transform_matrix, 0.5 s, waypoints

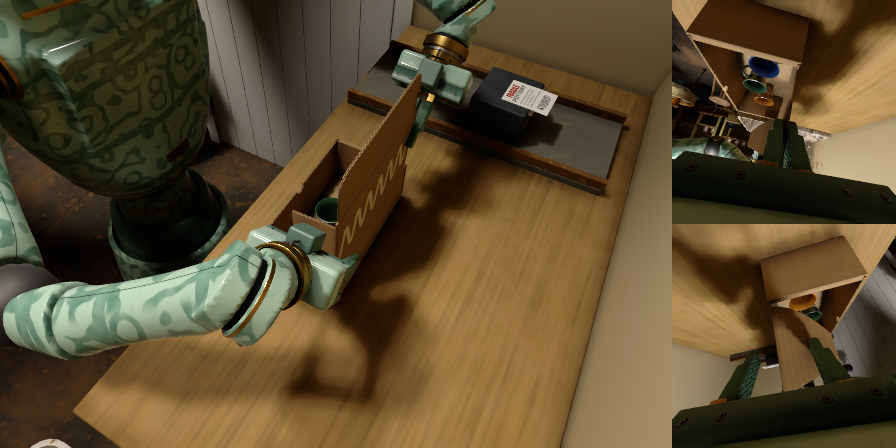R 584 -125 164, -5 73 -68, -100 -5 3, 64. L 579 116 166, 0 -74 -67, 100 3 -3, 5. Base. Camera 766 -397 669, -31 50 -81, 85 52 0
right matrix: 0.011 -0.999 -0.052 0.584 -0.680 -0.046 0.732 -0.125 -0.733 0.027 -0.679 0.164; gripper: 0.064
left matrix: -0.044 0.999 0.001 0.579 0.666 0.030 -0.745 0.116 -0.744 -0.032 -0.667 0.166; gripper: 0.005
base: 0.000 0.000 0.000

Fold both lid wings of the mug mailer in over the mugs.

right matrix: 0.014 -0.999 -0.052 0.585 -0.673 -0.047 0.738 -0.092 -0.739 0.025 -0.673 0.165; gripper: 0.018
left matrix: -0.050 0.999 0.007 0.580 0.667 0.038 -0.744 0.116 -0.743 -0.032 -0.668 0.165; gripper: 0.000
